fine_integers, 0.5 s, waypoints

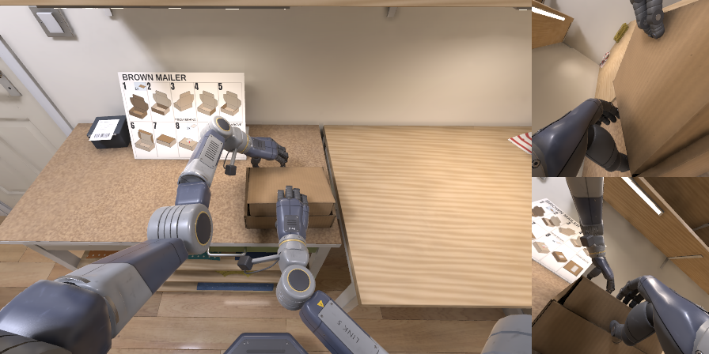R 466 -48 910, 71 -2 -70, 70 -2 71, 38, tips 14 24 123, 21 77 126, 3 77 125, -13 76 121, -27 74 109. L 654 -14 860, 24 -16 -96, -2 98 -17, 69, tips 15 -5 125, 21 -89 125, 4 -90 125, -13 -92 122, -28 -94 108. Base. Head 0 51. Camera 108 0 1480, 63 0 -78, 0 -100 0
46635,-4774,91002,17806,17297,7233,3816,1378,2355,12315,2137,7667,12552,343,7676,12499,-1273,7610,12143,-2716,7424,10910,65442,-1352,86025,-641,28866,-2475,6931,1529,-528,12484,2112,-8885,12522,362,-9032,12499,-1263,-9249,12173,-2770,-9361,10756,0,0,0,-8,8914

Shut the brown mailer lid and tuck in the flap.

45699,-4428,89019,21072,20764,2544,3378,1404,2545,12289,2138,7545,12544,355,7501,12475,-1272,7533,12143,-2727,7431,10910,66710,1012,90145,-2488,28182,-3112,4141,1498,-2186,12402,2089,-7342,12516,401,-7837,12518,-1260,-7711,12178,-2756,-7670,10937,1,2,0,-6,8885
